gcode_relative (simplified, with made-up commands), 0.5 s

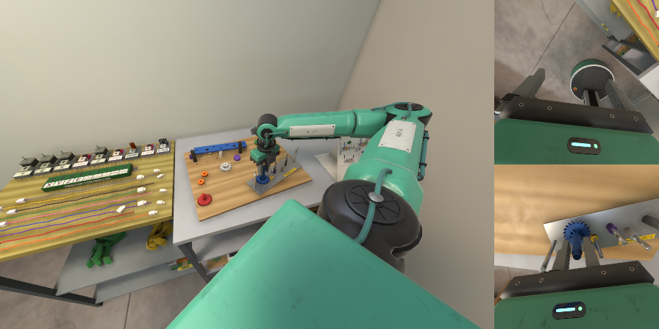R 398 -452 82, 0 0 -100, -16 -99 0, 24. L 534 299 267, 0 0 -100, 0 -100 0, 110. Base. Head -46 44. Camera 111 -59 584, 50 -51 -70, -72 -70 0

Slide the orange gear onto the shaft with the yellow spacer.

T1 G91 G1 X2.2 Y-6.6 Z49.0 A0.0 B0.1 C-1.5 S43.0
